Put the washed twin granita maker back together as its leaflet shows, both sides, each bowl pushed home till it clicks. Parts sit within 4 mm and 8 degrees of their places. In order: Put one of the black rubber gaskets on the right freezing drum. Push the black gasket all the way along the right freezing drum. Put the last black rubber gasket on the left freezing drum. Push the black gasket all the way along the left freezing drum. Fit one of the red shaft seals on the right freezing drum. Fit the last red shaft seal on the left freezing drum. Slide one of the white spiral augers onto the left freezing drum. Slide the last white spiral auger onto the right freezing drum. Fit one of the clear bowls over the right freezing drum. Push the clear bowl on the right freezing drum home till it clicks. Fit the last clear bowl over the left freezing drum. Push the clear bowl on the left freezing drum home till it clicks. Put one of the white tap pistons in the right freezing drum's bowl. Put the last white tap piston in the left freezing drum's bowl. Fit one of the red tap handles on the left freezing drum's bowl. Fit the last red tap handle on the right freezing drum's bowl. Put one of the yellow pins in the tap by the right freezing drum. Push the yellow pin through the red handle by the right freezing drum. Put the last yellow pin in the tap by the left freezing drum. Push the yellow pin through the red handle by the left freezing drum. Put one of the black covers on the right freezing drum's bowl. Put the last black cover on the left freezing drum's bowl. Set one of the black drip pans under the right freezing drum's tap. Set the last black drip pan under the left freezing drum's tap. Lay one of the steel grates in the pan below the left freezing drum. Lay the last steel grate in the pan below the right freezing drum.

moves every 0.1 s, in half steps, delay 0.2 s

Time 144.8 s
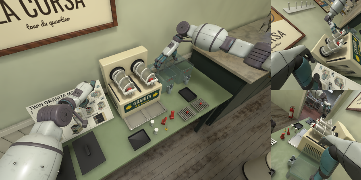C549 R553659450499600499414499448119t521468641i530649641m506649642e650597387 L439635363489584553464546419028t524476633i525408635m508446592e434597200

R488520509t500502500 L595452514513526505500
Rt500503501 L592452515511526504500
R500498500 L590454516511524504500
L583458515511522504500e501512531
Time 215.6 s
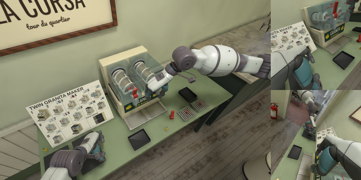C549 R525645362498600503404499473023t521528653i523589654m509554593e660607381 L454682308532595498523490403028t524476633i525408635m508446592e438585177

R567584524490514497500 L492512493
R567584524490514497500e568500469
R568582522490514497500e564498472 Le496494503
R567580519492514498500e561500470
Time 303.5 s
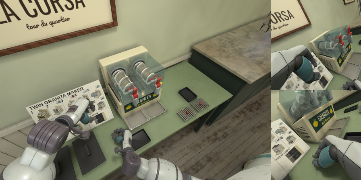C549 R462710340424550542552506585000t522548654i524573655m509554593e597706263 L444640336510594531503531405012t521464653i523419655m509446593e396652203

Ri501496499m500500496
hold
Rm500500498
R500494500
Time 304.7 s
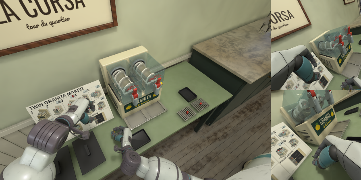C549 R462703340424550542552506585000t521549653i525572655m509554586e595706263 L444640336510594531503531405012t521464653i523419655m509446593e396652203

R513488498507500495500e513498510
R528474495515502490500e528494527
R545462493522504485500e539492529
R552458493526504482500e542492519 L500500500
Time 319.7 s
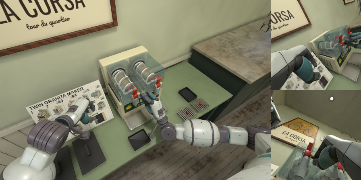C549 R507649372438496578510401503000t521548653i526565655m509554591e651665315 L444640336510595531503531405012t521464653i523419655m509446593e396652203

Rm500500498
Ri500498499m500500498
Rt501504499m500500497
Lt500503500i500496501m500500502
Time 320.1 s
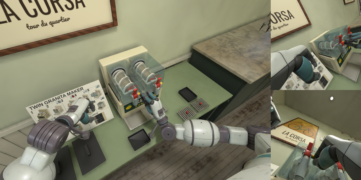C549 R507649372438496578510401503000t521549653i526566655m509554590e651665315 L444640336510595531503531405012t521464653i523419655m509446593e396652203

Rm500500498 Lt500515503i500483503m499499517
Ri501497499m500500498 Lt500528502i503472502m498480544
Lt500540499i508463499m499445556
Lt501531497i507469496m501431539
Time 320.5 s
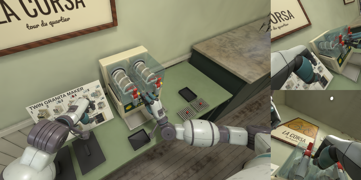C549 R507650372438496578510401503000t521550652i525566655m509554587e651665315 L444640336510595531503531405027t521474655i523407657m508446605e396652203

Lt501521496i507482496m502454514
Lm502475500
Lm501489500
hold
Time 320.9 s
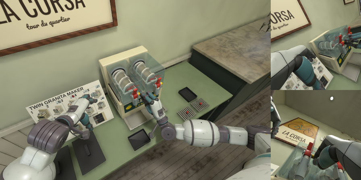C549 R507650372438496578510401503000t521550652i526567655m509554585e651665315 L444640336510595531503531405115t522511653i532373654m508379655e396652203

Rt500502499 Lm500498500
hold
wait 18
R511494504e512484507 L494514494499508502500t499494501i500499500m500501500
R527488508e526472508 L488530489498516503500t499491501i500503500m500505500
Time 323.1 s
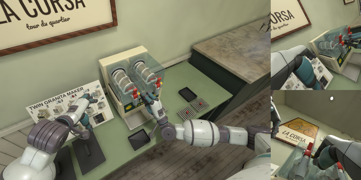C549 R507650372438496578510401503000t521550652i526567655m509554585e651665315 L444640336510595531503531405119t522514652i533373655m509370654e396652203

R538486489t501498500i500501500m500500502e538468498 L480548482494524506500t500489501i500507500m500508500
R545488465497498501500t500491501i499509501m500500505e546468487 L479558477493528508500t500489500i500509499m500510500
R562496464489496499500t500486501i498517502m500500507e566446484 L477564476493532508500t500489500i500509499m500510500
R576506479480492495500i498512500e582418489 L477566476491534508500t500490500i500509500m500510500
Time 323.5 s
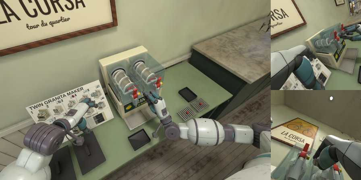C549 R513648371438496578510401503000t521549652i526567655m509554587e655660316 L441647333510596527489528405104t522503653i533380655m509377654e394650197

R577518506472490493500t500494500i499505499e580400497 L476568477491534508500t500490500i500510500m500511500
R569528528467488493500e569394504 L474568476491534508500t500489500i500510500m500511500
R565530539467488493500t501500500i500499499 L474568476491534508500t500489500i500511500m500511500
R564532538465486492500i499499500 L474568476491532508500t500490500i500510500m500511500
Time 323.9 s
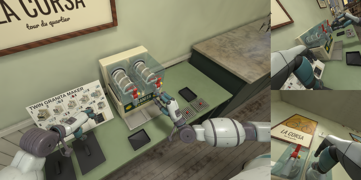C549 R526650368433509574506402517010t521536653i524580656m509554593e671644313 L437660328510598520467522408081t522491653i533390654m509388654e392646190

R564530538465486492500t500501500i499500500 L476566477491532508500t500491500i500511500m500511500
R565530539465488492500t500501500 L476568477491534508500t500492500i500511500m500511500
R565530539465488492500 L476566477491534508500t500493500i500505500m500506500
R565530539465488492500 L476566477491534508500t500498500i500504500m500505500
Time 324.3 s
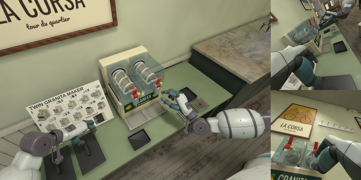C549 R541658376426532560497410544010t521537653i523579655m509554593e682620315 L431676322507599510441512420051t521477653i533406654m509405654e392645188

R565532539466488490500 L478564478492532509500t500498500i501503500m500504500
R564532541466486490500 L480560479492530509500i500501500m500501500
R564532541465486492500 L485548482493524508500t500495499i500503500m500502499
R563532540465488492500 L490532490494516506500t500501500i500499500m501500500
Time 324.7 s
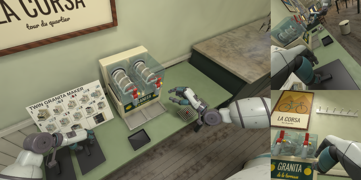C549 R553665383424547545488423562009t521537653i523580655m509554593e687598315 L426689317503600504424505435041t521473653i533411654m509411654e393647190

R561532539466488490500 L494516494t500498500i500501500m500502500
R557530537468488491500 L498504499497502501500t500501500m500500501
R548524529474490492500 Lt500498500m500501500
R534516521482494495500 Lt500501500
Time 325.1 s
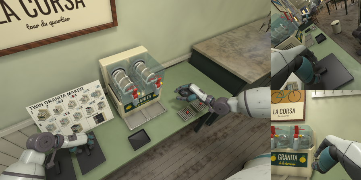C549 R568674391424562520476444579009t521537653i523580655m509554593e688584315 L424697314499600500417499445037t521471653i533413654m509413654e393648192

R518508513
R505504503497500498500
hold
hold
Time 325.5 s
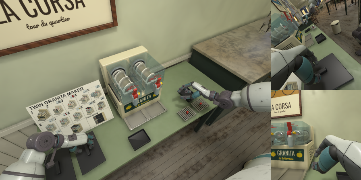C549 R574677395425565510471453584009t521537653i523580655m509554593e688580315 L424697314499600500416499445037t521471653i533413654m509413654e393648192

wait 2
R500498500t500501500
hold
R498498499
hold
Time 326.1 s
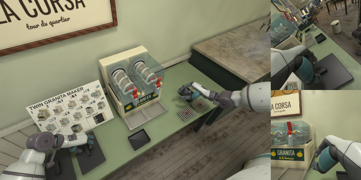C549 R574677394425566510471454584009t521537653i523580655m509554593e688580315 L424696314499600500416499445037t521471653i533413654m509413654e393648192

hold
hold
L500514500
L499530502
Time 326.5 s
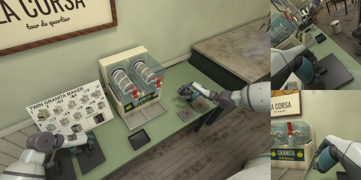C549 R574677394425566510471454584009t521538653i523580655m509554593e688580315 L424696314499600500416499445037t521471653i533413654m509413654e393648192

L500538500
L500536500
L500530500
L500522500
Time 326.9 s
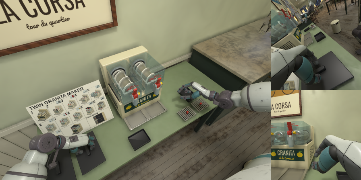C549 R574677394425566510471454584008t521538653i523580655m509554593e688580315 L424703315499600500416499445037t521471653i533413654m509413654e394650192

L500512500
hold
hold
Lt500499500i500501500m500501500
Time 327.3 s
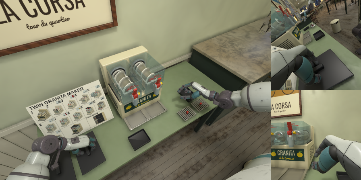C549 R574677394425566510471454584008t521538653i523580655m509554593e688580315 L423706315499600500416499445037t521471653i533413654m509413654e395652192

Lt500496500i500504500m500505500
Li500504500
Lt500496500i500504500m500505500
Lt500497500i500504500m500505500
Lt500497500i500504500m500505500
Lt500497500i500504500m500505500
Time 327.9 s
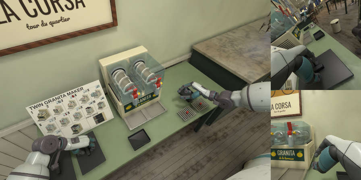C549 R574677394425566510471454584008t521538653i523580655m509554593e688580315 L423706315499600500416499445028t522467653i533418654m509419654e395652192

Lt500496500i500504500m500505500
Lt500496500i500504500m500499500
Lt500496500i500505500
Lt500496500i500505500
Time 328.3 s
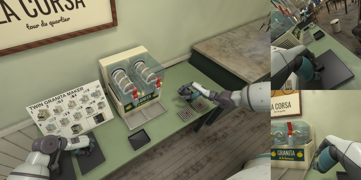C549 R574677394425566510471454584008t521538653i523580655m509554593e688580315 L423706315499600500416499445020t522464653i533422654m509424655e395652192

Lt499500500i500501500m500501500
Lt500491497i499504498m499506498
Lt502482494i498508496m499510496
Lt503475491i498512495m499511495
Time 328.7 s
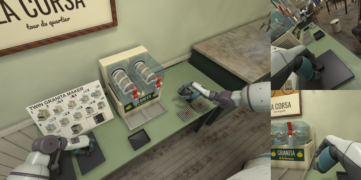C549 R574677394425566510471454584008t521538653i523580655m509554593e688580315 L423706315499600500416499445017t522461653i534425655m509423654e395652192

Lt503477492
L500496500
L500488500i498512496
L500476500e491486500
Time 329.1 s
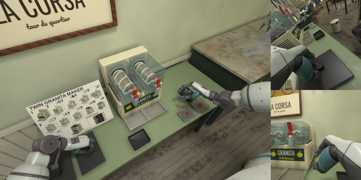C549 R574677394425566510471454584008t521538653i523580655m509554593e688580315 L423707315499600500416499445012t522458652i533426654m509425653e395652192

L500468500
L500464500
L500466500
L500470500
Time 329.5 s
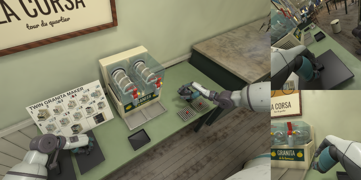C549 R574677394425566510471454584008t521538653i523580655m509554593e688580315 L423702315499600500416499445012t522458652i533426654m509425653e394650192

L500480500
hold
hold
hold
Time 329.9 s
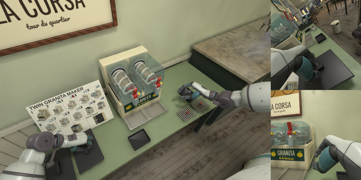C549 R574677394425566510471454584008t521538653i523580655m509554593e688580315 L424696315499600500416499445012t522458652i533426654m509425653e393648192

L500474500
L500444500
L500416500
L503402499
L500392500
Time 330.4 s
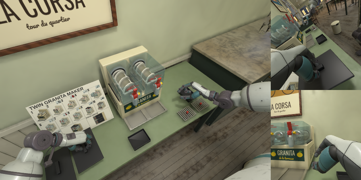C549 R574677394425566510471454584008t521538653i523580655m509554593e688580315 L423691315499600500417499445012t522458652i533426654m509425653e392646193

L500390500e481460517
L502390501e481458521
L504390505
L514396515
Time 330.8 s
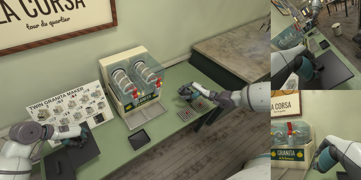C549 R574677394425566510471454584008t521538653i523580655m509554593e688580315 L424669315499600500417499445012t522458652i533426654m509425653e388639195

L529402530
R502500501 L547418547
L558432560500502500500
L565440569
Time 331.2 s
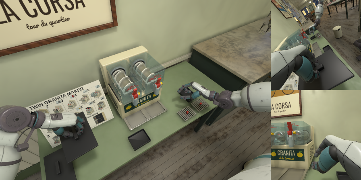C549 R574677394425566510471454584008t521538653i523580655m509554593e688580315 L427646318499600500417499445012t522458652i533426654m509425653e386632204

L566444570
L567444568501500498500
L566444567e523474593
L567444565e526470593
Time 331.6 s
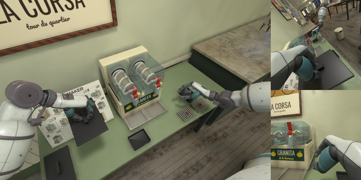C549 R574677394425566510471454584008t521538653i523580655m509554593e688580315 L440633332499600500416499446012t522458652i533426654m509425653e389630226

L567444568503502499500e530470593
L569450569e536472591
L568450570e541468590
L570458571e545468587
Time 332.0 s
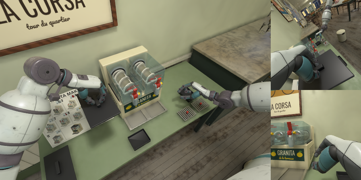C549 R574677394425566510471454584008t521538653i523580655m509554593e688580315 L454621346500600500416500446012t522458652i533426654m509425653e395624246

L573462573e549468585
L574470576501502498500e553472581
L574474576e558472576
L576484577e562474574
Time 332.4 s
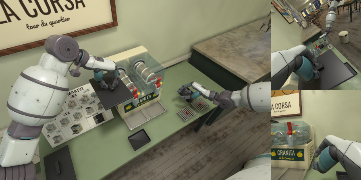C549 R574677394425566510471454584008t521538653i523580655m509554593e688580315 L469612362500600500416500446012t522458652i533426654m509425653e404617266

L578490578e563476568
L577496580503500499500e565478564
L575500579504502500500e567478561
L575502579e572478559
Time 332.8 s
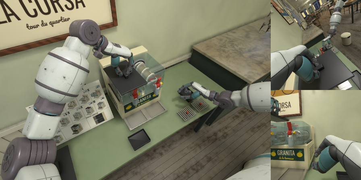C549 R574677394425566510471454584008t521538653i523580655m509554593e688580315 L486608378501600499415500447012t522458652i533426654m509425653e418611282

L578502578503500499500e577478555
L577502580503500499500e581474552
L575504579e580466550
L563516576503502499500e565452539
